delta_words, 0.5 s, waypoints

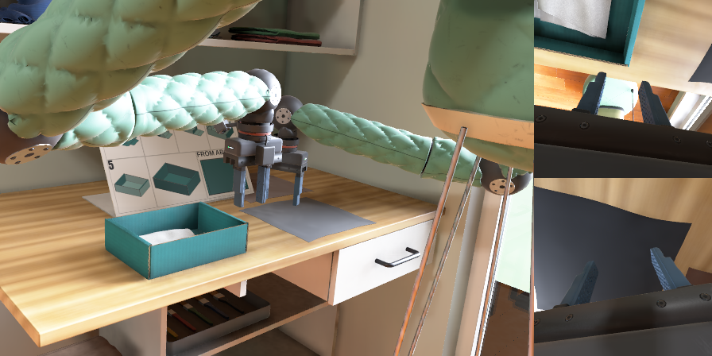R 61 370 1249, 1 100 0, -92 1 39, 73. L -11 300 992, 0 100 0, 75 1 66, 45. Base. Camera 1221, 2 25 97, 100 -7 0

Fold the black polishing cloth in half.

R left 1 up 1 away 32 ccw 20 close 9 L right 3 away 3 B500500500
